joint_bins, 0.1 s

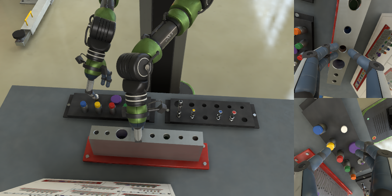R joints -4 -14 107 -21 -58 -147, 437 -232 105, 0 0 -100, -91 41 0, 55, tips 0 -36 146, 12 35 147, -12 35 147. L joints -31 34 52 -27 -58 -133, 637 -69 141, -5 -1 -100, 99 13 -5, 20, tips 0 19 145, 12 -18 147, -12 -18 147. Torso joints 762. Base. Camera 1093 -9 861, -64 -4 -77, -7 100 0

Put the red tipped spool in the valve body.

128 128 128 128 128 128 111 128 128 128 128 128 128 128 128 128 128 128 128 128 128 128 51 128 128 128 128 128 128 128 128 128 128 128 128 128
